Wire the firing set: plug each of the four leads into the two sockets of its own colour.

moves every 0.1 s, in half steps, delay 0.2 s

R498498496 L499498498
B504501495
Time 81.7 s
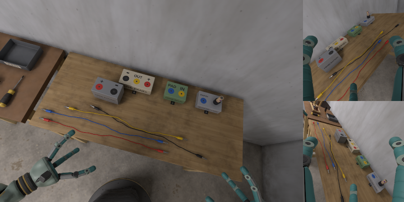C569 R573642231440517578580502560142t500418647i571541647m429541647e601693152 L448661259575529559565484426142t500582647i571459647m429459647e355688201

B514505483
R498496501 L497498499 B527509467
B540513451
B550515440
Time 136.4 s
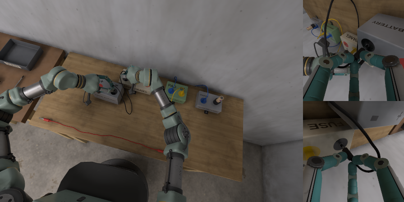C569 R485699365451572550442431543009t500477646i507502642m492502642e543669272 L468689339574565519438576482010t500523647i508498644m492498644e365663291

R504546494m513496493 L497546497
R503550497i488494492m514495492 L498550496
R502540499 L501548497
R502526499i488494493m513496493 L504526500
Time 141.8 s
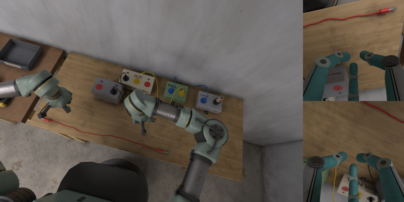C569 R509694300516599505410513541020t500477646i513508647m486508647e564637268 L418688313494600505400494493020t500523647i514492646m487492647e355633286

R521546399475490463500 L442564458496508550500
R518546418480492469500 L457562467495508544500
R513542431484492474500 L466556473496508537500
R510538448487494480500 L479546481498506529500
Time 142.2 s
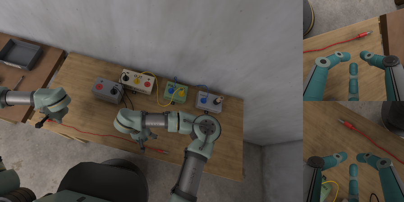C569 R515703277544589490415545528020t500477646i513508647m486508647e558635271 L402701304457590503410457501020t500523647i514492646m487492647e359632289

R506530460490496483500 L485536485499504522500
R505520476493498490500 L491520491499502513500
L498508495
hold
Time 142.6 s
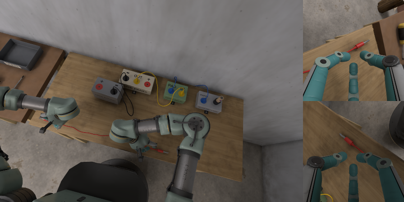C569 R517709268556582486421558521020t500477646i513508647m486508647e552639274 L397709301442581504419442504020t500523647i514492646m487492647e366635294

hold
hold
hold
hold
R502498499
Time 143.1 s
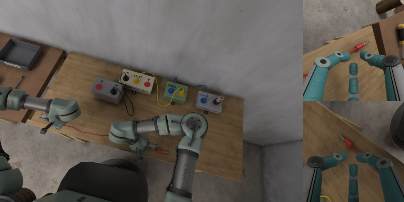C569 R517710267557581485422559520020t500477646i513508647m486508647e550640275 L397710300441581503419441505020t500523647i514492646m487492647e367636295

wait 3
R513510494498500496500 L489510500500500504500
R525524491499500492500 L477524503500500509500
R536540488496500486500 L467538506501502513500
R539546489498500486500 L466542506502502514500
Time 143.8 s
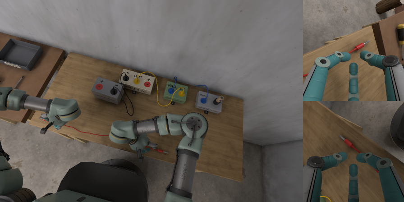C569 R518710268557581485422559520020t500477646i513508647m486508647e551640275 L397710301441581504420441505020t500523647i514492646m487492647e367636295

R535546489496500486500 L467544506502502514500
R530542489497500488500 L472540506501502513500
R523532492 L479532503
R518524492 L486524502
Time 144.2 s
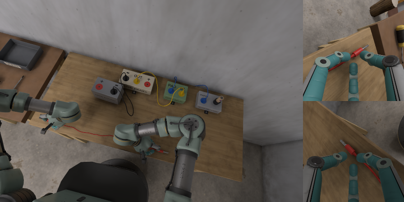C569 R525719266564575483428566519020t500477646i513508647m486508647e551645274 L390719302434575504426433505020t500523647i514492646m487492647e367640296

R511514495 L491512500501500502500
hold
Ri501502501 Li500498501m499497501
Ri502504501m500504501 Li501496502m498496502
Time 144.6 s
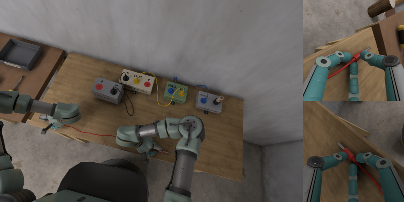C569 R528723265566573482429568519019t500477646i513507646m487507646e551648274 L387723303432573505427432506018t500523647i513494646m487494646e368643296

Ri502505502m500505502 Li502495503m498495503
Ri503507502m499507502 L501500497i490502499m509502499
Ri503508503m499508503 Li480510487m519509487
Ri503509503m498509503 Lm518509487
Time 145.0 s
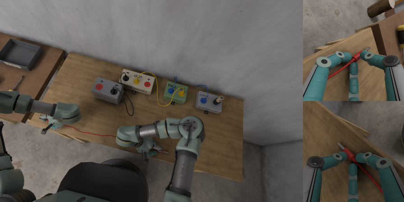C569 R528723265566573483429568519018t500477646i513506646m487506646e551648274 L387723303432573505427431505018t500523647i512494646m488494646e368643296

Li485506489m514505489
Li487500493m513500493
Li488499494
hold
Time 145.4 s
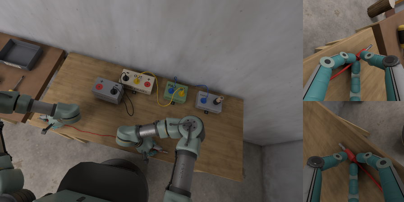C569 R528723265566573482430568519019t500477646i513507647m488507647e551648274 L387723303432573505427431506010t500523647i507501643m491501642e368644296

hold
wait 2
Ri482490489m517490489
Ri481489487m517490488
Ri484490489m515490489
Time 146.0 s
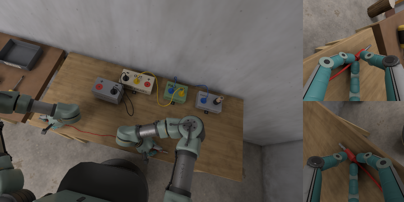C569 R528723265566573483430568519019t500477646i513507647m488507647e551648274 L387723303432573505427431505010t500523647i508499643m491499643e368643296

Ri487497492m513497492
Ri488500494m512501494
hold
Rm512500494
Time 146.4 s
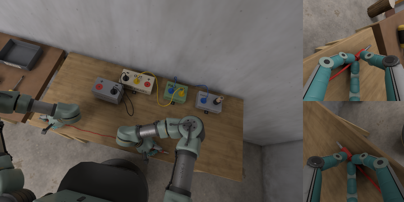C569 R528723265566573482429568519010t500477646i508500642m492500642e551649274 L387723303432573505427431506010t500523647i508499643m491499643e368643296

hold
R501498497
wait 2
R500480504502502504500 L504480500500498496500
R499462513506502508500 L508462503501496488500
R500438529513506519500 L515436509503492477500
R498426540517508529500 L521420513504490465500e444452461
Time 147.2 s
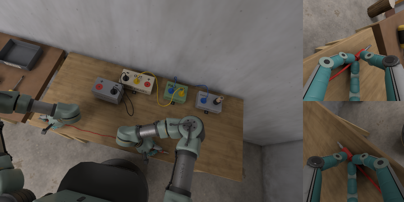C569 R528723265566573482429568519010t500477646i508501642m492501642e552648274 L387723303432573505427432505010t500523647i508499643m491499643e368643296

R497412563524512540500 L534404522505486452500
R494408581527512547500 L544394531505484443500
R493412604532514552500 L556394539506480438500
R493418617533514555500 L563398544505480437500
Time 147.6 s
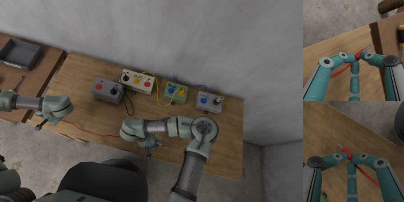C569 R527711272553584487421554528010t500477646i508501642m492501642e561639270 L391711306447585503415447500010t500523647i508499643m491499643e358635289

R492430626534516557500 L573408551505480437500
R490440631534516557500 L579418555505482437500
R489452634534514557500 L587430558505482437500
R488460636533514555500 L590440561505480437500
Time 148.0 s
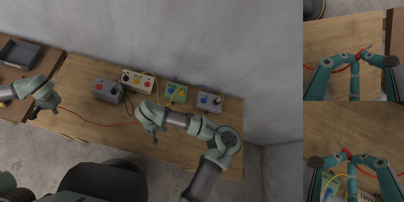C569 R524698290526597499412524541010t500477646i508501642m492501642e574635261 L401695312477597502403478489010t500523647i508499643m491499643e350632282

R489470638533514555500 L595452563507480436500
R488478636533516555500 L596460565507480436500
R490486631534516553500 L596472565506482438500
R490494620533514549500 L593480562505482441500
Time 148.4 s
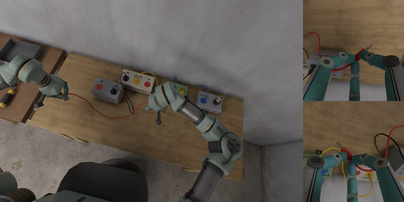C569 R521689318488597520416480550010t500477646i508501642m492501642e578644258 L419682325520598505405521476010t500523647i508499643m492499643e350635282

R490500607528512544500 L586492556504484446500e518542516
R489506594524510540500 L576498549505484452500e516544512
R489510579521508532500 L562506541505488461500
R491512563518508527500 L549508533504490470500
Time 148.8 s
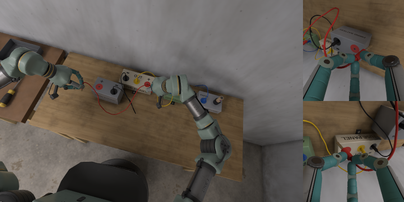C569 R518687341463584539432447550010t500477646i508501642m492501642e575656259 L437678337553584511422554467010t500523647i508499643m492499643e353643285

R494514546513506519500 L535514524504494479500
R498516531507504512500 L524516516502496486500
L514510507
R500504504 L507504501501498497500
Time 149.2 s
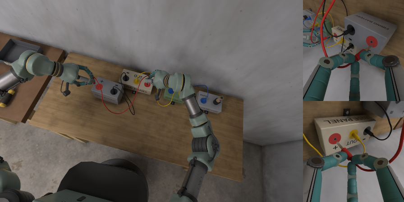C569 R517689353452573549444432547010t500477646i508501642m492501642e570665261 L446679343567572517436568464010t500523647i508499643m492499643e355649286

hold
hold
hold
R500498496501500502500
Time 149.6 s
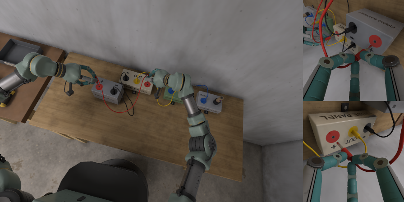C569 R516691357450570551447429546010t500477646i508501642m492501642e568666262 L448681345570569518440571464010t500523647i508499643m492499643e356651286

hold
R502504495499502503500 L501504497501500497500
R503514497496504502500 L500514496502500495500
R503522497 L500522496502502495500
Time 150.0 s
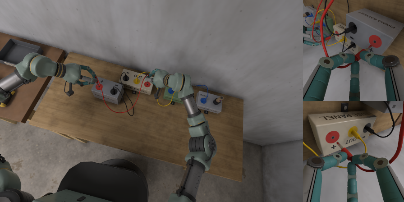C569 R516691357449570551448428546010t500477646i508501642m492501642e568666261 L448681345570569519440571464010t500523647i508499643m492499643e356651286

R501522497 L500520496
R501520497 L501516497
R501518497 L503516497
R500514496500502500500 L503514497
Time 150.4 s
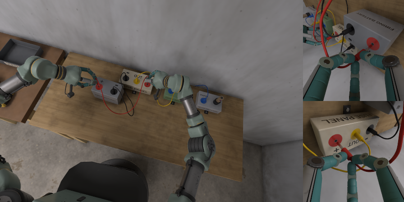C569 R516694357450570550449429548010t500477646i508501642m492501642e567668261 L448684345572567519441573465010t500523647i508499643m492499643e355653285

R500506496 L503508497
hold
hold
hold
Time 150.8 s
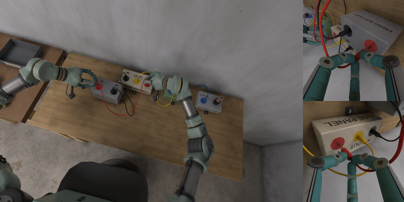C569 R516697357450570551449429549010t500477646i508501642m492501642e567670261 L448687345572567518441573465010t500523647i508499643m492499643e355655285

hold
R503506497 L501506497
R503516497 L498514496
R504526494 L498526496
R503532492 L496530495
R505540491 L496538495
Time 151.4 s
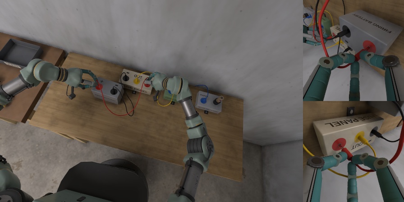C569 R517699357450570551449429549010t500477646i508501643m492501642e567670260 L448689345572567519441573465010t500523647i508499643m492499643e355655285

R505540496 L497540497
R505546496 L497544497
R503550497 L498548496i487505493m512508492
R501548497 L502542499
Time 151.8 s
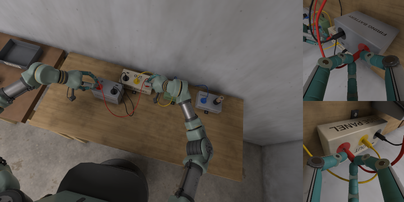C569 R517702356450569552450428548011t500477646i508505643m492505643e567673259 L447692345573566519442574466013t500523647i508496644m493492644e354658284

R500526500 L502526499i487507492m513510491
R498510501 L504508498i487507493m513510492
R495494502 L506492499
R495490502 L506490499497500503500
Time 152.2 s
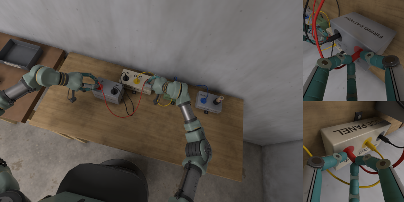C569 R518706355450569552450427547014t500477646i508508644m492507644e567675258 L447696345573565520443575466015t500523647i508493644m492490644e354659284

L504492498
hold
R498498496
hold
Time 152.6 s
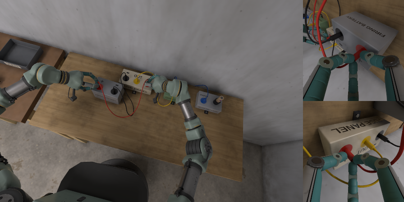C569 R517705356450570551450429549010t500477646i509503643m493502642e567674259 L448695345573566519442574465011t500523647i508498644m492495644e355658284

Li506496501m496498499
Li511494500m490494499
Li510494499
Li511493500m490495500
Li502498502m498499502
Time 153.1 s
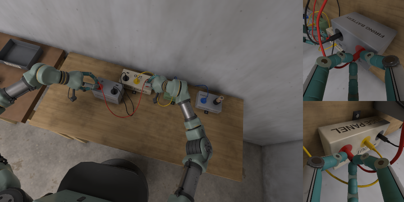C569 R517704356450570551449429549010t500477646i508502643m493502642e567674259 L447695345572567519442573465018t500523647i513495644m488492643e354658284

Li498499503m502502503
Li495501503m504503503
hold
Li497501501
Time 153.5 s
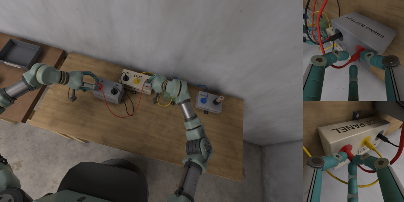C569 R517704356450570551449429549010t500477646i508502643m493502642e567674259 L447695345572567519442573465025t500523647i517491646m483490645e354658284

Lm502501501
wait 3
Ri506504501m493504501
Ri511507500m489507500
Ri510506499m490506499
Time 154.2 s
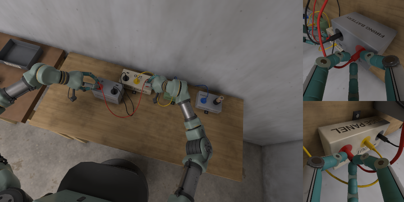C569 R517704356450570551449429549010t500477646i508502643m493502642e567674259 L447695345572567519442573465020t500523647i514492647m487493647e354658284

Ri511506500m489507500
Ri502502503m498502503
Ri497500504m503500504
Ri494498503m506498503
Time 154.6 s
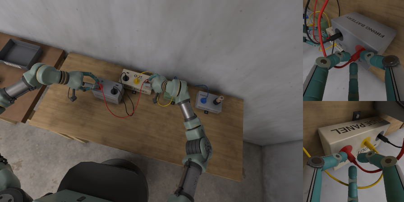C569 R517705356450570551449429549025t500477646i517508642m483508642e567674259 L447695345572567519442573465020t500523647i514492647m487493647e354658284

Rm505498502
Ri497499501m503499501
hold
hold
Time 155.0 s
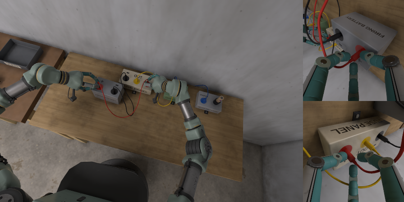C569 R517705356450570551449429549022t500477646i515508646m485508646e567674259 L447695345572567519442573465020t500523647i514492647m487493647e354658284

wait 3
R508486488t500495500i510506500m489506500 L490486493t500504500i510494500m490494500
R516474478t500491500i514509500m485509500 L477474488t500509500i514491500m485491500
R526456465t500491500 L463458481t500509500
R531446451 L453448473
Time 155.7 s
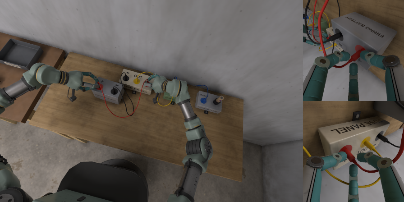C569 R517704356450570551449429549027t500475646i517510647m483510647e567674259 L447694345572567519442573465026t500525647i517490647m483491647e354658284

R531436436m497502500 L445438461
R528430424 L438432449
R522426416 L439430435
R515428410 L443432429
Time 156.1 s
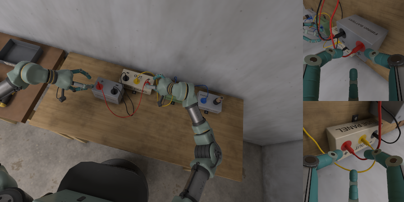C569 R522695347450570551449429549048t500468646i527516647m472516647e575671254 L438685340572567519442573465048t500532647i527484647m472484647e348654279

R507436412 L450436426
R500444417 L458444429
R496454427 L467454436
R496462436498498501500 L474462441
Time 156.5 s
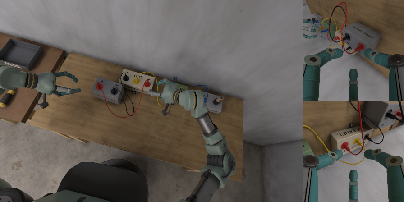C569 R525683332451570551449429549049t500467646i528516647m472516647e585667245 L428674328572566519442573465049t500532647i528484647m472484647e338647267

R494468446 L480468450
R496474456 L484474459
R496482471 L491482474
hold
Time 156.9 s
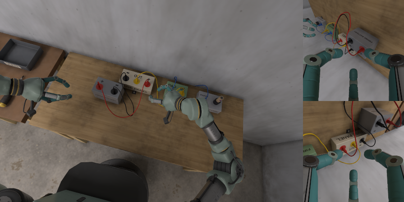C569 R524677322450570551449429549049t500467646i528516647m472516647e591664240 L423668319572567519442573465049t500532647i528484647m472484647e332643258

R500496496
hold
hold
hold
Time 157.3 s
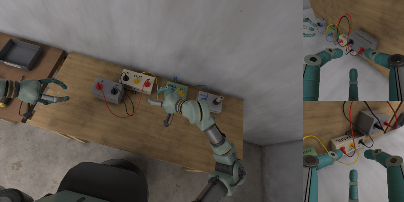C569 R523675319450570550449429549049t500467646i528516647m472516647e592663239 L422666316572567519442573465049t500532647i528484647m472484647e331641255

hold
hold
hold
hold
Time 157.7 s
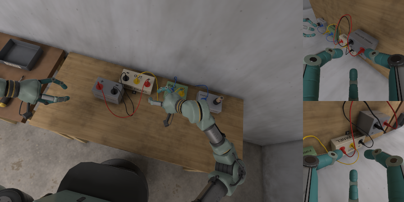C569 R523675319450570550449429549049t500467646i528516647m472516647e592663239 L422666316572567519442573465049t500532647i528484647m472484647e331641255

hold
hold
hold
hold
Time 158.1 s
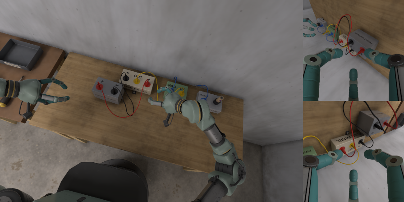C569 R523675319450571550449429549049t500467646i528516647m472516647e592663239 L422666316572567519442573465049t500532647i528484647m472484647e331641255

hold
R501498497
done
